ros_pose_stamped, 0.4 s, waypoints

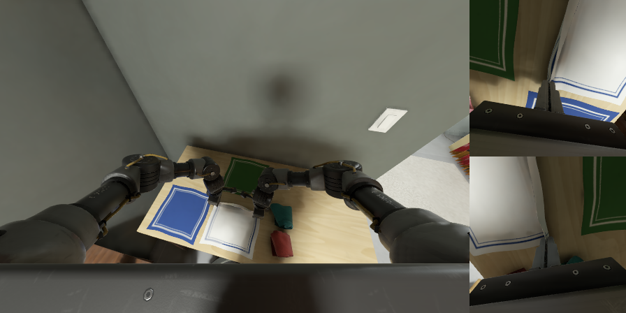R 392 -116 826, 1 0 -100, 97 -25 1, 2. L 453 89 825, 1 0 -100, -97 24 -1, 2. Base. Head 0 52. Camera 126 0 1632, 61 0 -79, 0 -100 0
right_pose: {position: {x: 0.3922, y: -0.1155, z: 0.8261}, orientation: {x: 0.789, y: 0.614, z: 0.005, w: 0.003}}
right_gripper: {position: 0.0022}
left_pose: {position: {x: 0.4533, y: 0.0894, z: 0.8251}, orientation: {x: -0.616, y: 0.787, z: -0.004, w: 0.005}}
left_gripper: {position: 0.0017}
base: {forward: 0.0000, left: 0.0000, turn_left: 0.000}
head: {pan: 0.000, tilt: 0.909}

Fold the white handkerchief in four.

right_pose: {position: {x: 0.3256, y: -0.0974, z: 0.8687}, orientation: {x: 0.788, y: 0.614, z: 0.025, w: 0.031}}
right_gripper: {position: 0.0052}
left_pose: {position: {x: 0.3860, y: 0.1109, z: 0.8682}, orientation: {x: -0.616, y: 0.786, z: -0.032, w: 0.026}}
left_gripper: {position: 0.0024}
base: {forward: 0.0002, left: 0.0000, turn_left: 0.000}
